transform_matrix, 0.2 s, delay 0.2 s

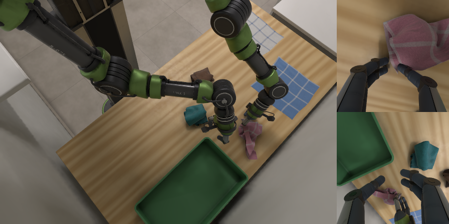R 538 79 938, 0 -1 -100, -94 34 0, 33, tips 0 -26 145, 12 24 146, -12 24 146. L 588 284 797, 0 0 -100, 18 -98 0, 19, tips 0 19 145, 12 -17 147, -12 -18 147. Base. Camera 550 -205 1750, -24 23 -94, 68 74 1
right matrix: -0.339 -0.941 0.001 0.538 -0.941 0.339 -0.005 0.079 0.005 -0.002 -1.000 0.938; gripper: 0.033; thumb: 0.000 -0.026 0.145; index: 0.012 0.024 0.146; middle: -0.012 0.024 0.146
left matrix: 0.984 0.179 0.005 0.588 0.179 -0.984 0.000 0.284 0.005 0.001 -1.000 0.797; gripper: 0.019; thumb: 0.000 0.019 0.145; index: 0.012 -0.017 0.147; middle: -0.012 -0.018 0.147
base: 0.000 0.000 0.000

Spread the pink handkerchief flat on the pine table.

right matrix: -0.339 -0.941 0.000 0.538 -0.941 0.339 -0.007 0.079 0.006 -0.003 -1.000 0.938; thumb: 0.000 -0.026 0.146; index: 0.012 0.025 0.146; middle: -0.012 0.025 0.147
left matrix: 0.984 0.180 0.004 0.586 0.180 -0.984 0.000 0.283 0.004 0.001 -1.000 0.794; gripper: 0.005; thumb: 0.000 0.011 0.146; index: 0.012 -0.010 0.147; middle: -0.012 -0.010 0.147
